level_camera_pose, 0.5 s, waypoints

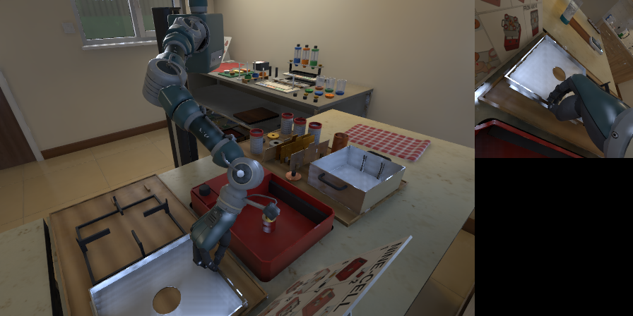R -63 496 374, -2 100 -1, -79 -2 -61, 0, tips 15 41 123, 23 52 125, 6 52 123, -10 41 57, -21 41 52. Base. Camera 1277, -1 50 86, 100 2 0
R484624344498600499421498439000t500500500i500500500m500500500r500500500l500500500 B500500500

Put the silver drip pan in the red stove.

R483617343485598489422481440000t508544468i494474485m498479486r500502499
